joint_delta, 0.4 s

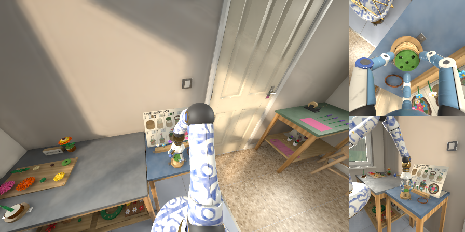R joints 23 37 10 112 -10 32 -11, 480 -104 74, 1 1 -100, 100 9 1, 62, tips 0 -39 147, 34 19 147, -34 19 146. Torso joints 511. Base. Camera 21 117 811, 74 -32 -59, -39 -92 0

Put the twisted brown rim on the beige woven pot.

R558517501430500555435535t500481500i517510500m483510500
